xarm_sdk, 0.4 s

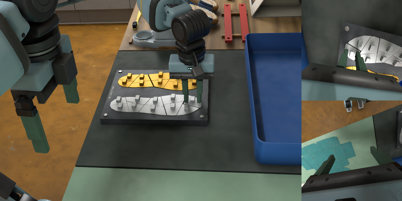R 424 -145 299, 0 0 -100, 0 100 0, 110. L 565 285 36, 0 0 -100, -100 -9 0, 23. Base. Camera 715 -590 695, -23 77 -60, 97 23 -9
right.set_servo_cartesian([423.9, -144.7, 298.9, 180.0, 0.0, 180.0])
right.set_gripper_position(850)
left.set_servo_cartesian([564.9, 284.9, 36.2, 179.9, 0.1, -84.6])
left.set_gripper_position(177)
base.move(0.0, 0.0, 0.0)

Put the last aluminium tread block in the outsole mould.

left.set_servo_cartesian([562.8, 294.7, 77.5, 179.9, 0.2, -84.6])
